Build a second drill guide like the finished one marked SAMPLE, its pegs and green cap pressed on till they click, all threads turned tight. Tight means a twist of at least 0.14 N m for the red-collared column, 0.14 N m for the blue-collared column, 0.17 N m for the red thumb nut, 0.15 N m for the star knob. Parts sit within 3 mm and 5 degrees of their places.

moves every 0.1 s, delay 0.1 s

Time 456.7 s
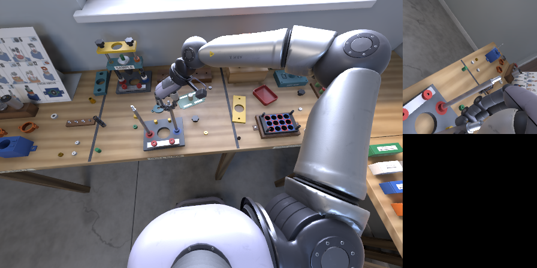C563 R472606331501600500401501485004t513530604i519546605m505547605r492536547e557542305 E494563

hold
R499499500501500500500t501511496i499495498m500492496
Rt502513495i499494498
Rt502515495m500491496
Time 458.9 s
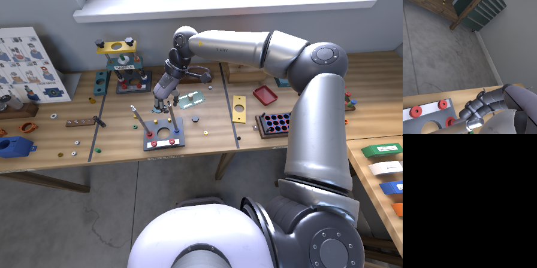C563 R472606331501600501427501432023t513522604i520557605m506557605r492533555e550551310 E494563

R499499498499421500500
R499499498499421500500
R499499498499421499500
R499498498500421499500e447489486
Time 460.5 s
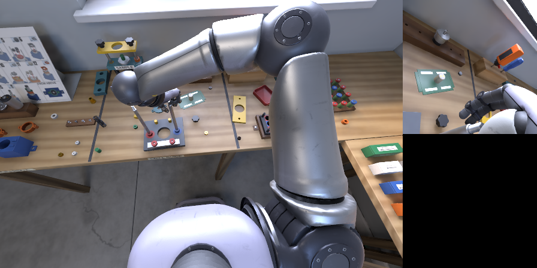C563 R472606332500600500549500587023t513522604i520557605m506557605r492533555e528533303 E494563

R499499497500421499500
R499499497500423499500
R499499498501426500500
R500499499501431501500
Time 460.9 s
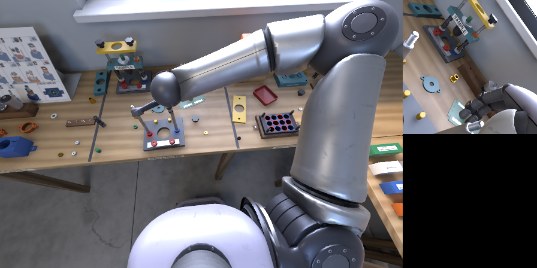C563 R472606331501600499466501594023t513522604i520557605m506557605r492533555e547533303 E494563

R500499500501439501500
R499498501501450502500
R498498501501467501500
R498498501501482501500
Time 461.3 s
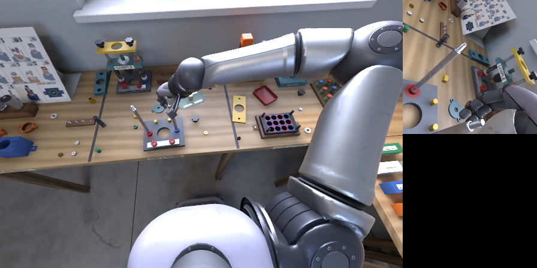C563 R472606331501600499416501554023t513522604i520557605m506557605r492533555e560538302 E494563

hold
hold
hold
hold
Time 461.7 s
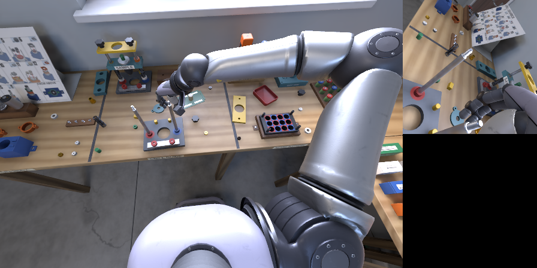C563 R472606331500600500411500545023t513522604i520557605m506557605r492533555e562541303 E494563

Rt500504501i500497501m500495500
hold
Rt500504500i500496500m500495500
Rt500505500i500494500m500495500
Rt500506500i500494500m500495500
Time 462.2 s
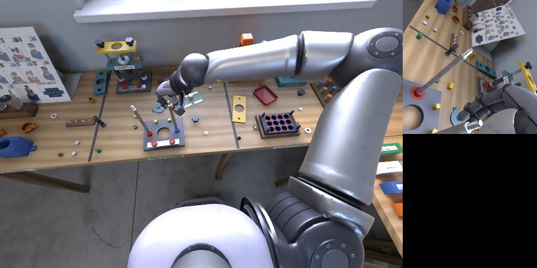C563 R472606331500600500411500545015t513525605i520554605m506552605r492533555e562541303 E494563

Ri500495500m500495500
Rt500502499i500499499m500499499
R499500499t501506498i500498499m500498499r500500499
Rt501512495i499495498m499496497r500500498
Rt502516494i499493498m499494497r500500497
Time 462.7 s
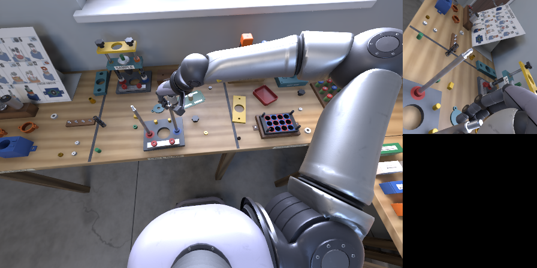C563 R472606331500600500411500545007t513529605i520549605m506548605r492533555e562541303 E494563

R499499499500504500500i499493497
R499499499500517500500t502515494i499492497m500494497r500500498
R498500498500533499500i498492497m500495498r500500498e484480495
R498500498500550499500r500500498e474478497
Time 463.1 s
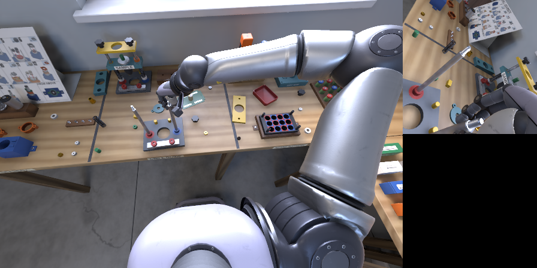C563 R472606331500600500415500553003t513531604i521548605m505545604r492533552e561540302 E494563

R498500498500562500500t502514495r500500498
R498499499501570500500
R498499500502575500500r500501498
R498499500502578500500
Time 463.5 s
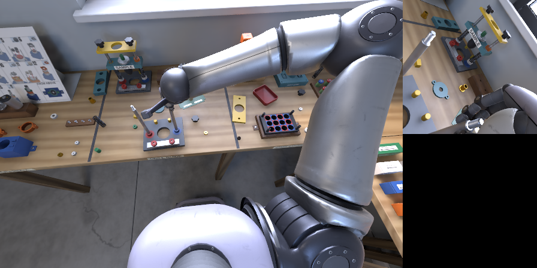C563 R472606331501600498465502594003t511531604i520548605m505546604r492534550e551533302 E494563

R499500500502579500500e434498501
R499500500502579499500
R499500500501579499500t504515494r500501499
R499500500500579499500
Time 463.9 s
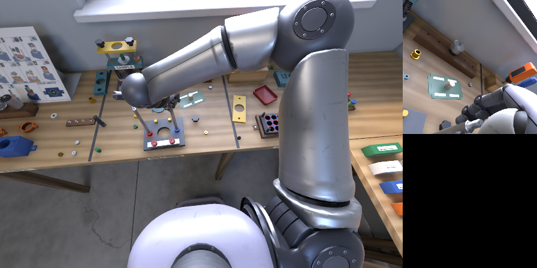C563 R472606331500600500548501588003t510530604i520547605m505545604r492534548e532530302 E494563

R499500500500580499500
R499500500500580499500
R499500500500579499500
R500500500500579500500t506515495r499501499
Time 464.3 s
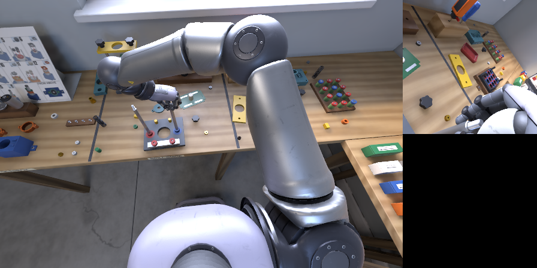C563 R472606331500600500598500520003t511531604i520547605m505545604r492535547e517537303 E494563

R500500500500579500500
R500500500500579500500
R500500500499579500500
R501500500499579500500
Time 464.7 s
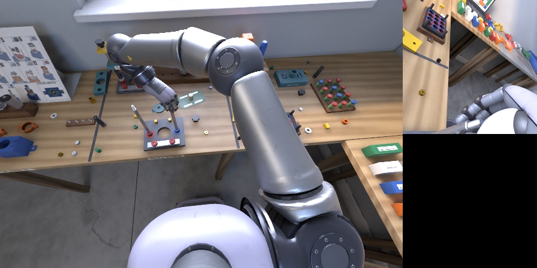C563 R472606331500600501579501439003t512531604i520548605m505546604r491536547e512546305 E494563

R501500500499579500500e540509514
R501500499499580500500e557510516
R501500499499580501500e572517516
R501500499499580501500e578514510
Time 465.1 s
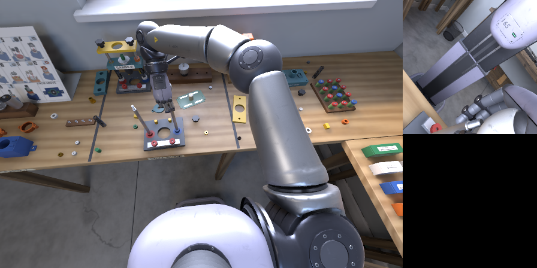C563 R472606331501600502505502400003t512531604i520548605m505545604r491536547e522549309 E494563

R501499499499580501500
R500499499499580501500i498491496
R500499498499578502500
R500499498499570503500
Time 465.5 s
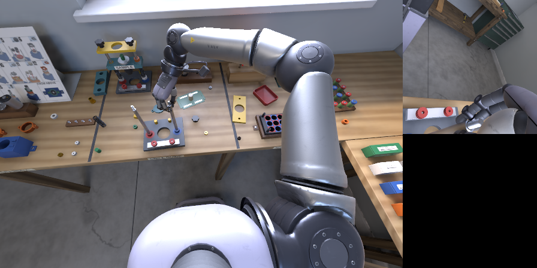C563 R472606331502600502427503432003t512531604i520548605m505546604r491536547e545551311 E494563

R500499498499558503500
R499499498499538502500
R499499498499521502500
hold
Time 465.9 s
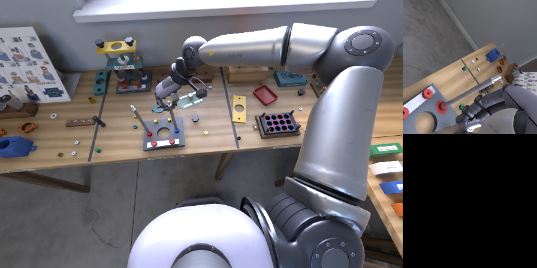C563 R472606331501600500401501484003t512531604i520548605m505546604r491536547e557542305 E494563

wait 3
Rt504511496i499493497m500497498
Rt501504499i500498499m500499499
Rt500499500i500501500m500501500
Rt500498500i499502500m500502500
Rt500497500i499503500m500503500
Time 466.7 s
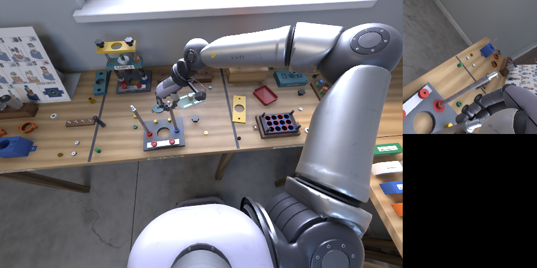C563 R472606331500600500401499489005t511530604i520549605m505546604r491536547e558540304 E494563

Rt501496500i500504500m500504500
Rt501493500i500507501m500510501r500499504
Rr501497505
Rt501496500m500506501r501498506
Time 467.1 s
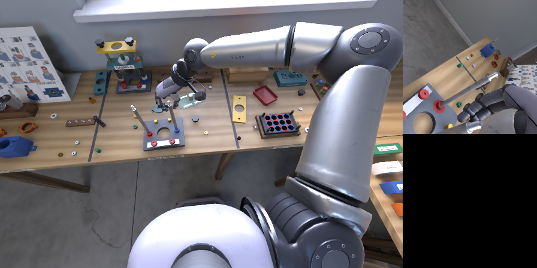C563 R472606331500600500401500489014t512525604i520553605m505551604r491536547e558540304 E494563

Rr500499505
R499500499500498499500r500500504
R499500499500486499500
R499500499500470499500
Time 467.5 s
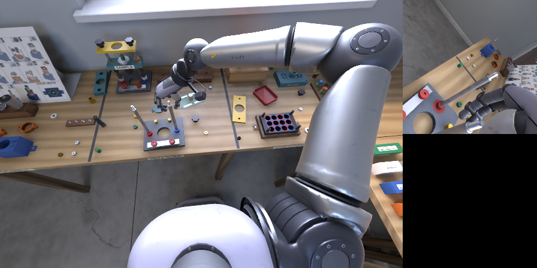C563 R472606331500600500401500488023t513522604i519557606m505557605r491534554e558540304 E494563

R500500500500451500500
R499500500500436500500
R499500500500427501500
R499499499499423501500
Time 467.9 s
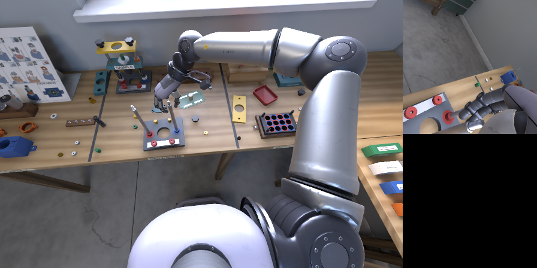C563 R472607331501600500415501448023t513521604i519557606m505557605r492534555e552548309 E494563

R499499498499422500500
R499499498499421500500
R499499497499421500500
R499499498500421499500e444498489
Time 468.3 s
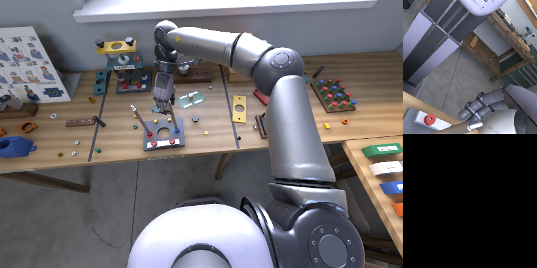C563 R472607331500600501483501402023t513521604i519557606m505557605r492534555e532555312 E494563

R499498498500421499500e451485485
R500498499500421499500e461471481
R500498499500421499500e473464480
R501498499500421499500e486460481
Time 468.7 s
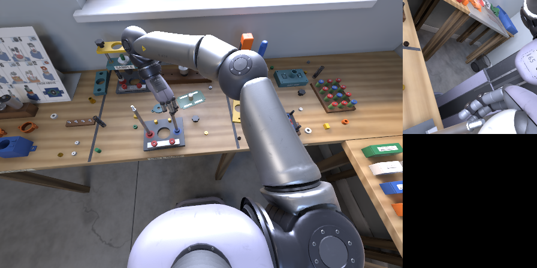C563 R472607331499600500564501423023t513521604i519557606m505557605r492534555e516553308 E494563

R501499499500422499500
R502499499500422498500
R501499499500421499500
R500499499500421499500
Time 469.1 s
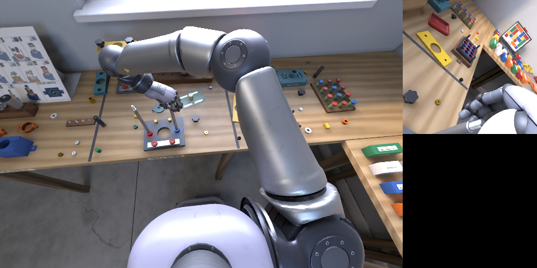C563 R472607331499600500600501498023t513521604i519557606m505557605r492534555e514541304 E494563

R500499499500421499500
R500499498500421499500
R500499498500421500500
R499499498500421500500
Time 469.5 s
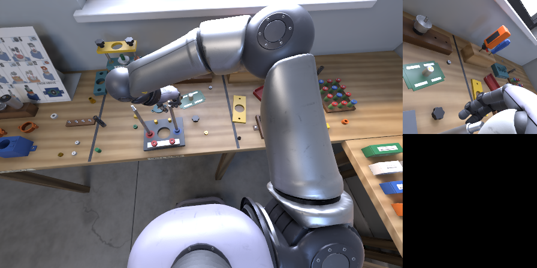C563 R472607331500600500566500575023t513521604i519557606m505557605r492534555e525533303 E494563

R499499498500421500500
R500499497500422500500
R500499498500425500500
R500499498500428500500
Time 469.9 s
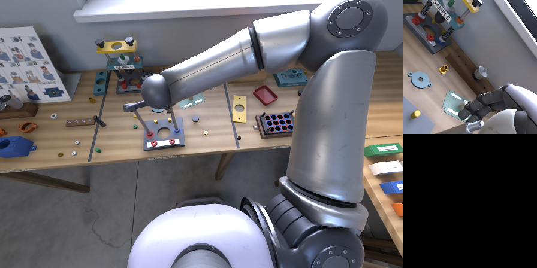C563 R472607331500600499486501599023t513521604i519557606m505557605r492534555e544531302 E494563

R499499499501434501500
R499498500502442501500
R499498501502458502500
hold
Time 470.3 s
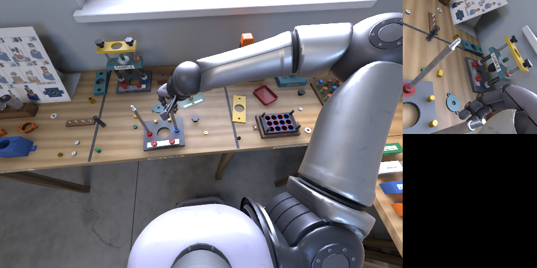C563 R472607330501600499423502563023t513521604i519557606m505557605r492534555e559537302 E494563

R499499500501489501500
hold
hold
hold
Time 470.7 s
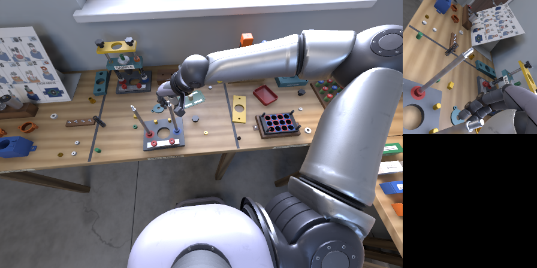C563 R472606331500600500411500546023t513521604i519557606m505557605r492534555e562540302 E494563

Rt500501500i500498500m500499500
Rt500504500i500494500m500495500
hold
Rt500504500i500494500m500495500
Rt500503500i500494500m501495500
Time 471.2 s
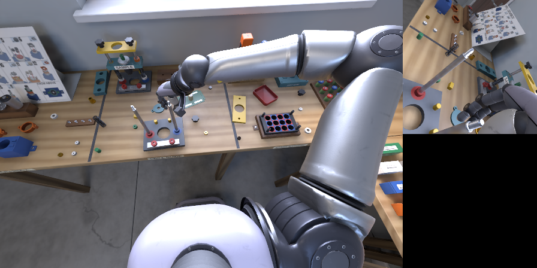C563 R472606331500600500411500545018t513523604i519554606m505555605r492534555e562540302 E494563

Rt500503500m501495500
Rt500503500m500496500
Rt500504500i500499499
Rt500504500m499500500
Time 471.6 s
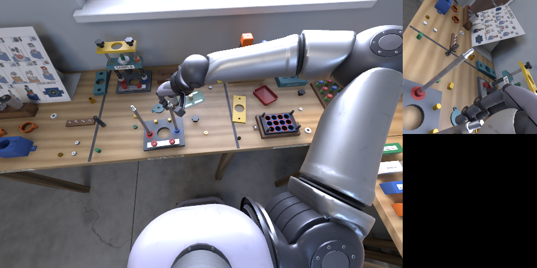C563 R472606331500600500411500545008t513527604i520548606m506549606r492534555e562540302 E494563

Rt500501500i500496499m500498499
Rt501507498i499493498m500495498r500500499
Rt501513495i498490497m500492496r500500497
Rt501515494i498490496m499491496
R499499500500510499500t501516494i498490496
R499499500500524499500r500500498
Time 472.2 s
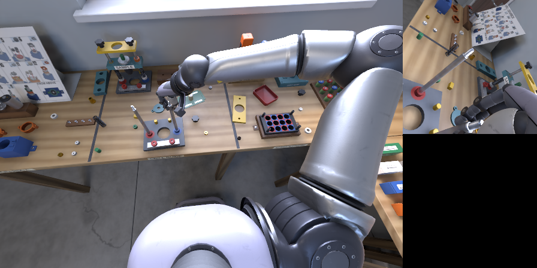C563 R472606331500600500411500545004t513530604i520546605m505547605r492534553e562540302 E494563

R499499500500542499500r500500498e478477496
R499499500500556500500t502515494r500500498
R498499501500567500500
R499499501501573501500t502512495i497492497m501494497r500500498
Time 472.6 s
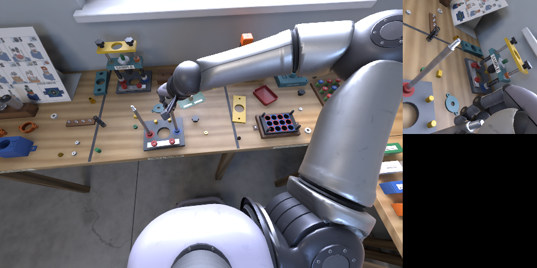C563 R472607331501600499433502574002t512531604i521546605m504545605r492534551e556534301 E494563

R499499501502577501500t502510497i498493498m501495498
R499499501502579500500t502512495i497492497m501494497r500501498
R499499500502579500500t503515495i498491497m500494497
R499499500501579500500i498492497r500501499
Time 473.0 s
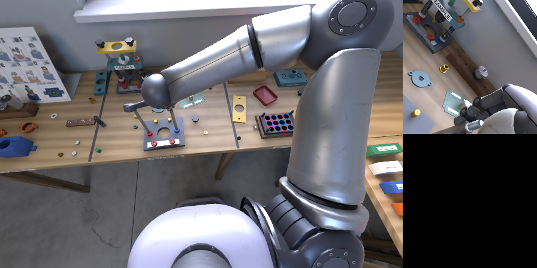C563 R472607331500600499507501600003t511529604i521545605m505545605r492534549e538529301 E494563

R499500500501579500500i498493497r500501499
R499500500500579500500t504515495i498495498
R499500499500579500500t505513496i498497499m500495498r500501499
R499500499500579500500t505511497
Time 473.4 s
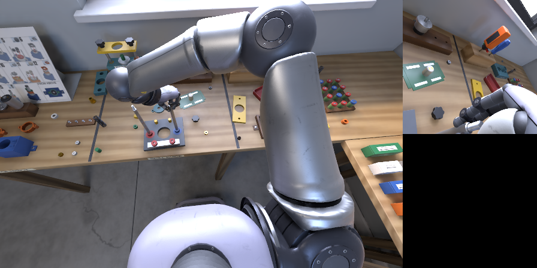C563 R472607332500600500581500559003t510529604i521543605m505546605r492536547e520533302 E494563

R499500500500579500500t505510497
R499500500500579500500t505509498i499496499m500495498
R499500500500579500500t505506498i499497499m499496498
R499500500500579501500t504505499i499497499m499497498r500500501
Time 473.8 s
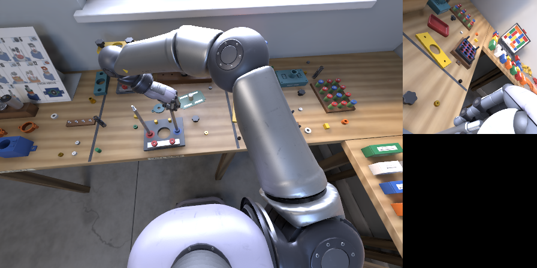C563 R472607331501600500597500477004t511529604i520545606m506546605r492536547e511542303 E494563

R500500501500580501500t504504499i499498499r500499502
R500500500500579501500t503503499m500498499r500499503e534513516
R500500500499579500500t503507498i499496498m500496498e550512517
R499500499499579500500t501510497i498494498m500493497r500500501e565517518
